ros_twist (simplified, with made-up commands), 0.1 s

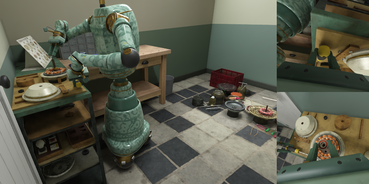R 449 -59 1018, 51 33 -79, 51 -86 -3, 33. L 355 188 863, 3 -57 -82, 100 5 1, 32. Base. Camera 487 1223 1237, -42 -80 -42, -87 49 -5

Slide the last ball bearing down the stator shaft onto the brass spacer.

right_twist: {linear: {x: 0.001, y: -0.003, z: -0.004}, angular: {x: 0.00, y: 0.00, z: 0.00}}
right_gripper: {position: 0.000}
left_twist: {linear: {x: -0.007, y: 0.002, z: -0.035}, angular: {x: 0.00, y: 0.00, z: 0.00}}
left_gripper: {position: 0.023}
cmd_vel: {linear: {x: 0.000, y: 0.000}, angular: {z: 0.00}}
